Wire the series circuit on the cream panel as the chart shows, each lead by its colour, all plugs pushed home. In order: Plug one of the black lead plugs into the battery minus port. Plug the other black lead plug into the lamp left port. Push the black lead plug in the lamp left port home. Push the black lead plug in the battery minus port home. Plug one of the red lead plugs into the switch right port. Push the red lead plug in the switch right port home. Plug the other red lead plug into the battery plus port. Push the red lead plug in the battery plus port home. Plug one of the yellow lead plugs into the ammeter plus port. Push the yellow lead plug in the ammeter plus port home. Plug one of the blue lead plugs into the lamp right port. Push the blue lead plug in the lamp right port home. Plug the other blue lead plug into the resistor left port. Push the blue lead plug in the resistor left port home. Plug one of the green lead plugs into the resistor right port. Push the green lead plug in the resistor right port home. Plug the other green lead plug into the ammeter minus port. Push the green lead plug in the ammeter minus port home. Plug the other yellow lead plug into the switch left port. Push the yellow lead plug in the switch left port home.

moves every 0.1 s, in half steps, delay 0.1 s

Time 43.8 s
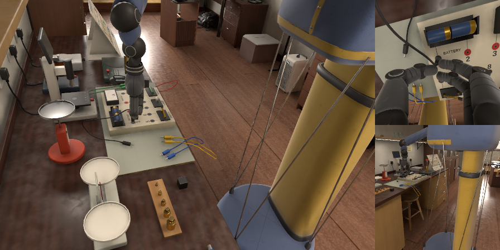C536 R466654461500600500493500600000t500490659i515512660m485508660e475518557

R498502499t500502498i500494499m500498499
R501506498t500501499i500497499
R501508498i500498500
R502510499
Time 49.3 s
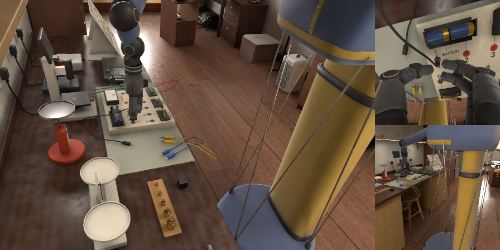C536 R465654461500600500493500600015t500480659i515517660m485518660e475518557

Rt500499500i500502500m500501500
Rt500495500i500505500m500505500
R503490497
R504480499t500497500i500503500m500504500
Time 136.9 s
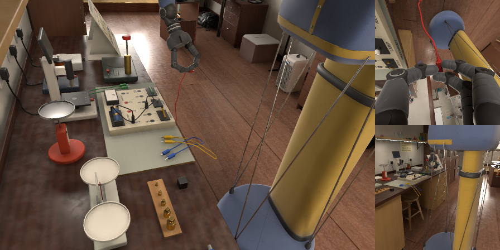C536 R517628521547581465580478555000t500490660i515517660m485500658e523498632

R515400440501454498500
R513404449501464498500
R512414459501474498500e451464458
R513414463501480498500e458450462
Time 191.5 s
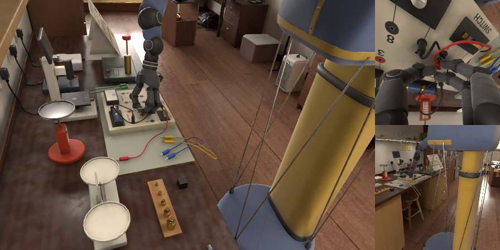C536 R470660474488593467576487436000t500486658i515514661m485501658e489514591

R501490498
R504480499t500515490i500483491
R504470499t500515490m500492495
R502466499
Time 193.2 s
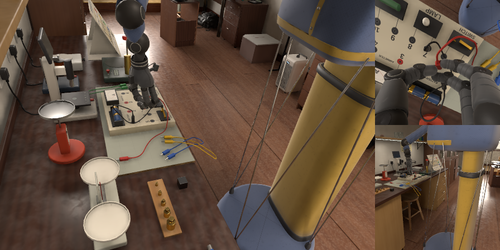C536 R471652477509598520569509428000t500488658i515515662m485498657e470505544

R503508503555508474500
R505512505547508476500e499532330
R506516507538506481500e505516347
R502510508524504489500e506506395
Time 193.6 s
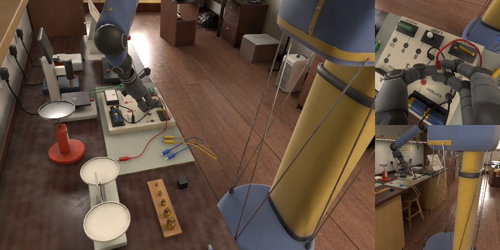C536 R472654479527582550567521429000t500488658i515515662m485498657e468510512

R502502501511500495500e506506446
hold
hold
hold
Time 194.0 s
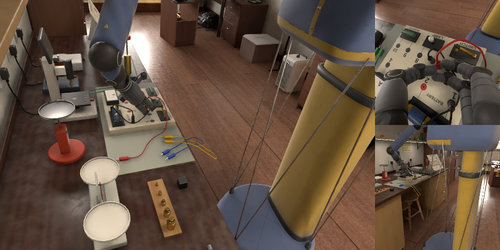C536 R472654479531577555568523430000t500488658i515515662m485498657e469510505

hold
hold
R501498498
hold
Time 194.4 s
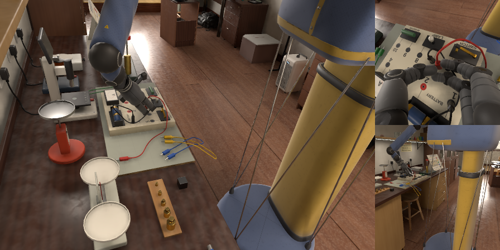C536 R472655479530577556568523430000t500488658i515515662m485498657e469510505

hold
R511498495e501498489
R520498490e501492481
R523498487e501490475
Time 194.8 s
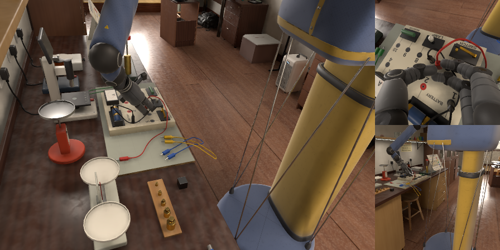C536 R473655478530577556568523430000t500488658i515515662m485498657e469509503

R520496488e501492481
R516498489e502492483
R514498492e501492481
R509498495e502486477
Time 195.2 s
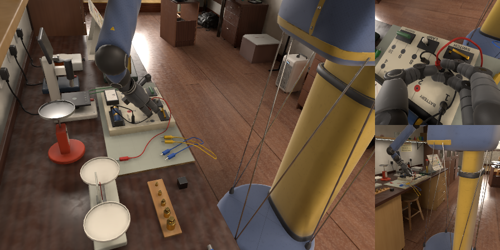C536 R477655476530577556568524430000t500488658i515515662m485498657e469506500

R506500498e502492483
R502502499e502496485
R502504499e502506491
R501502498
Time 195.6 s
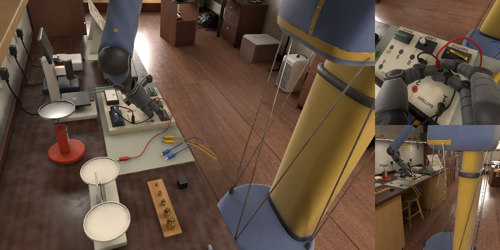C536 R478655476530577556568524430000t500488658i515515662m485498657e469504497

R501504498
R499504498
R499506498
R498506499
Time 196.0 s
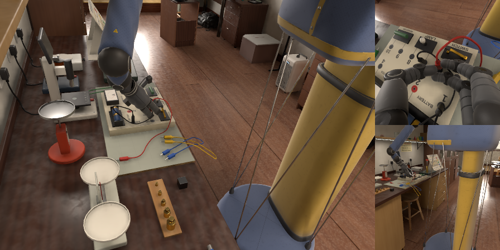C536 R477656476530577556568523430000t500488658i515515661m485498657e469505497

R497504497
R495502497
R498500499
R499502498
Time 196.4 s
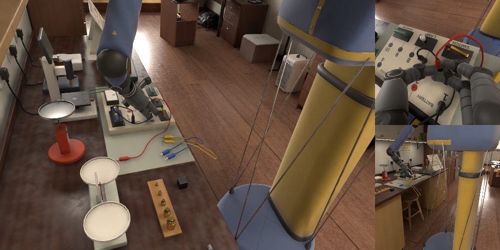C536 R476657475531577556568523430000t500488658i515515662m485498657e470506496

R502504499
R502504499
hold
hold
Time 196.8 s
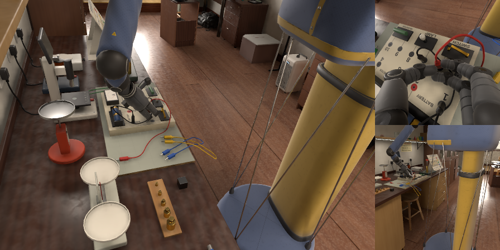C536 R476658475531577556568523430000t500488658i515515662m485498657e470507496

hold
R502496499
R502492499
R504490501
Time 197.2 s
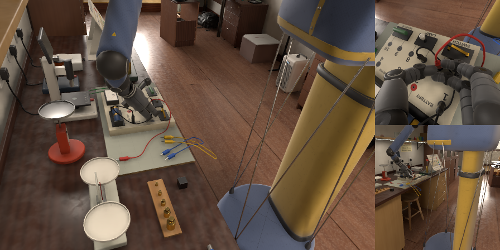C536 R476658475530577555568523430000t500488658i515515662m485498657e470507496

hold
R504498501
R504502499
R504502499
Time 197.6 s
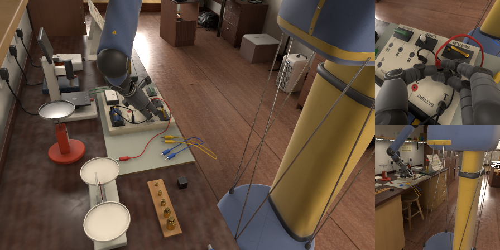C536 R476657476530577555568523430000t500488658i515515662m485498657e470506496

R504504499
hold
R504504499
R502506499
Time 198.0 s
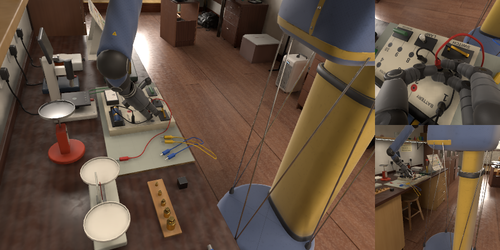C536 R476658476530577556568523430000t500488658i515515662m485498657e470507496

hold
hold
hold
R504502501
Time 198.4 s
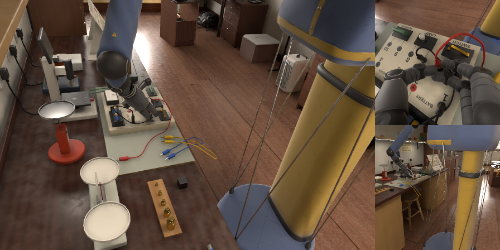C536 R476658476530577556568523430000t500488658i515515661m485498657e470507496

hold
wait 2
Rt500515490
Rt500510493i500487493m500499498
Rt500500498i500496496m500511501
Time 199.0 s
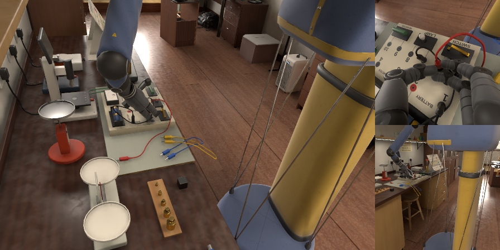C536 R476658476530577556568523430000t500488658i515515661m485498657e470507496

Rt500493501i500503499m500519503
Rt500492501i500504499m500517503
Rt500493501i500505500m500514502
Rt500497500i500502500m500512503
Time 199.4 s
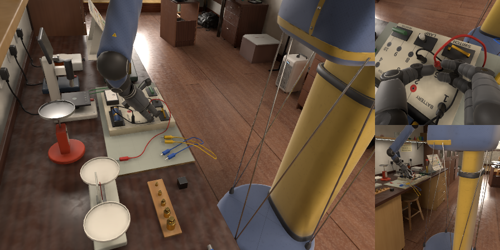C536 R476659476530578555568523430012t500480659i515518660m485512658e470507497

Rm500511503
R503498497498500501500t500501500m500510503
R505492496481496507500m500510503e489460544
R508482498463490515500m500508503e481434605
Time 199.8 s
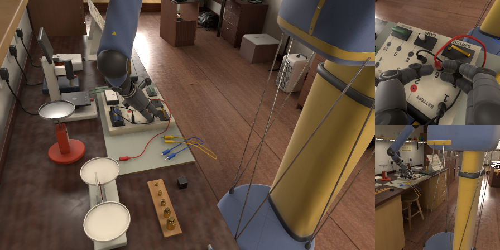C536 R476659476529581551568521430016t500480659i515518660m485519659e469504500

R508476498449488518500e483430648
R508476498446488521500e495442668
R508478498444486524500m500500501e506456671
R507478496445484526500m500496499
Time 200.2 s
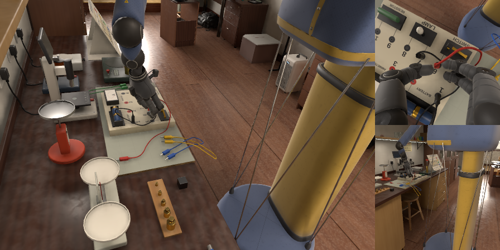C536 R477655475511597521573506432018t500481659i515518660m485524662e467491531

R507480494453486523500m500494499
R505484495471494514500m500495498
Rm500497499
hold
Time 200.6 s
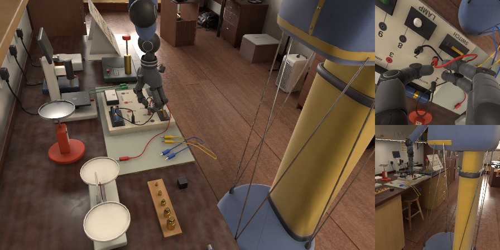C536 R477653474500600500577500436015t500481659i515518660m485519660e470489551

hold
hold
hold
R503498503
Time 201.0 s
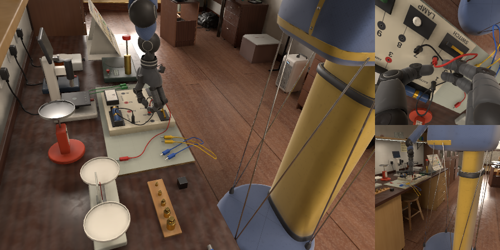C536 R477653474500600500577500436015t500481659i515518660m485518660e470489552

R503498503
hold
hold
R497500503501508502500e506522521
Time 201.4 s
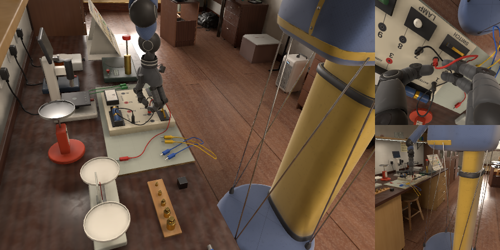C536 R477653475500600500577500436015t500481659i515518660m485518660e470489552

R491502507501516502500t500504500i500496500m500496500e512540542
R496502507500514500500i500495500m500495500
R499498502t500504500m500495500
Rt500504500i500495500m500495500
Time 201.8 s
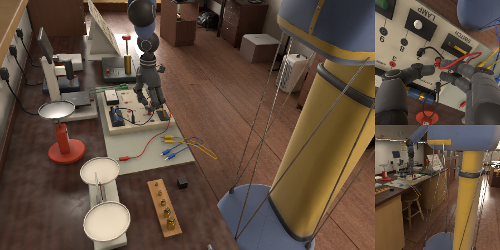C536 R476654476500600500571500430007t500484659i515514660m485514660e472494557

Rt500504500i500495500m500495500
Rt500504500i500495500m500495500
Rt500499500i500499500m500498500
Rt500502498i500498499m500499499
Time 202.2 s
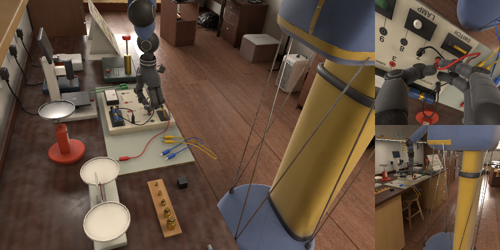C536 R476653476500600500571500430000t500487659i515511660m485509660e472494557

hold
Rt500504498i500497499m500498499e503510510
R502500499i500496499m500497499e507524517
R504504499t500504498i500496498e507528519
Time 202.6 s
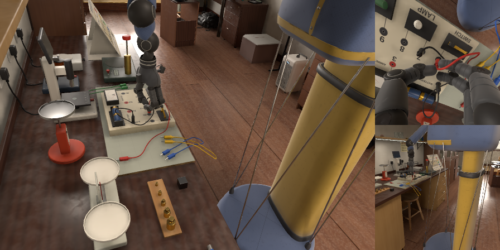C536 R476654476500600500571500430000t500488658i515511660m485507659e472496559

R502508499t500505498i500495498m500498499e507528519
R502510499t500505497e507530519
R502512499i500494498m500498499e509536516
R501516498t500506498i500493498e508536514
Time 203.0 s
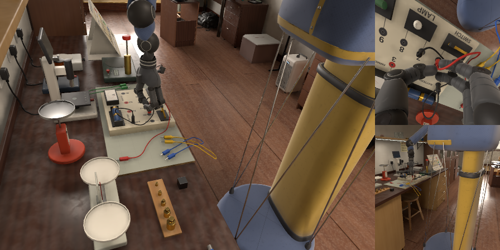C536 R476654476500600500571500430000t500488658i515512659m485506658e474501562

R502516499t500506498e508532514
R502514499t500507497i500492498m500499499e507526509
R502510499m500498499e504516507
Rt500507496i500491497e502512501
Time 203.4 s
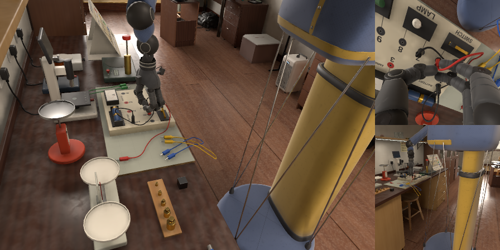C536 R476656476500600500571500430000t500489658i515512659m485504658e475504563

hold
hold
R502502501t500508496i500490497m500498499
R502498501t500506496i500492497
Rt500502499i500497499m500499500
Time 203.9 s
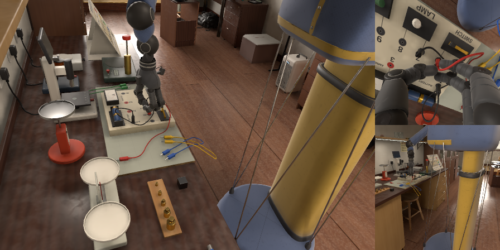C536 R476655476500600500571500430000t500489658i515512660m485503657e475504564

R504498499t500499500i500501500m500501500
Rt500497500i500502500m500503500
Rt500496500i500504500m500504500
R502498499t500495500i500505500m500505500
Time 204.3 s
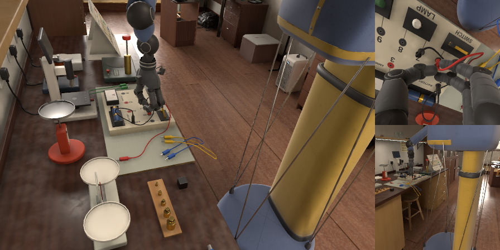C536 R476656476500600500571500430000t500487658i515513659m485505657e475504564

Rt500494500i500507500m500511501
Ri500503500m500510502
Rm500508502
Ri500499501
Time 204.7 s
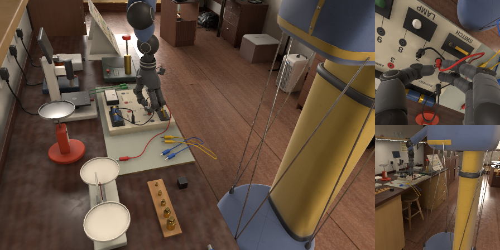C536 R476656476500600500571500430013t500481658i515519659m485515659e475504564

R502496499t500497501i500502501m500504501
R502490499
R504480499t500496501i500504500m500504501
R503470497t500492500i500508500m500509500
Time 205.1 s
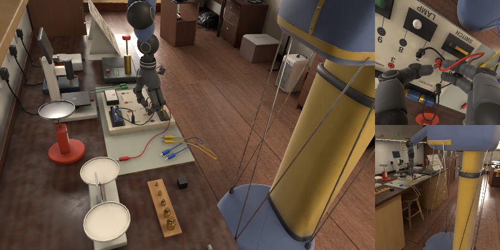C536 R476655476500600500571500430018t500479659i515520660m485519660e475503565

R501464496t500497500i500503500m500504500
R493460481t500492500i500508500m500508500e495478489
R487458466501502502500m500506500e490474478
R484454448499506504500e488476470
